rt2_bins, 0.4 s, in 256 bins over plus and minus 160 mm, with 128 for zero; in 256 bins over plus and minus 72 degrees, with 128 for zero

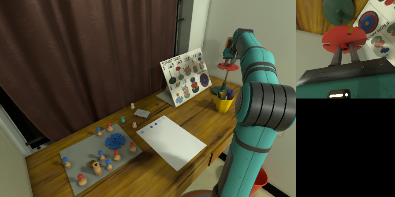R 309 -715 220, 23 -48 -85, 90 43 0, 25. Camera 119 359 617, 52 -64 -56, -79 -61 -4

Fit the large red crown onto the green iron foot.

0 127 128 127 128 128 128 255
